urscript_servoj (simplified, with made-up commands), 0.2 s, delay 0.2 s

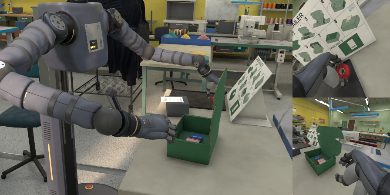R joints 36 72 -54 90 -34 41 133, 519 -300 183, -2 66 -75, 86 40 32, 34, tips 15 22 124, 21 71 125, 4 72 125, -12 72 122, -27 74 109. L joints 24 52 -25 82 39 -56 29, 587 459 63, 0 -1 -100, -97 -25 0, 47, tips 15 -18 124, 21 -80 125, 4 -79 125, -13 -73 122, -27 -75 109. Torso joints 760. Base. Camera 769 -1064 591, -34 88 -34, 93 37 2
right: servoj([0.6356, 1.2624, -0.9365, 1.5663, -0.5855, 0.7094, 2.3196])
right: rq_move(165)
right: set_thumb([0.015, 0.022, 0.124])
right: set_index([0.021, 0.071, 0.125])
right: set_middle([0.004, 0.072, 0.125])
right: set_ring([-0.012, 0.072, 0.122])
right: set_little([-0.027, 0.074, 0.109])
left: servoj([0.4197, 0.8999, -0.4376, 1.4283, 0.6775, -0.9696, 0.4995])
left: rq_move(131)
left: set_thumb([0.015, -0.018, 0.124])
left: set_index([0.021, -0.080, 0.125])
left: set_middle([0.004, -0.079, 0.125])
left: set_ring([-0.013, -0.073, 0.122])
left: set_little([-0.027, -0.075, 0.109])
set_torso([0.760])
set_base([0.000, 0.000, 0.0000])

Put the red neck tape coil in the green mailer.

right: servoj([0.6374, 1.2616, -0.9374, 1.5652, -0.5874, 0.7102, 2.3218])
right: rq_move(166)
right: set_middle([0.004, 0.071, 0.125])
right: set_ring([-0.012, 0.073, 0.122])
right: set_little([-0.028, 0.074, 0.109])
left: servoj([0.4919, 0.9272, -0.4583, 1.6431, 0.6788, -1.1672, 0.5878])
left: rq_move(171)
left: set_thumb([0.016, -0.037, 0.120])
left: set_index([0.020, -0.065, 0.123])
left: set_middle([0.004, -0.072, 0.124])
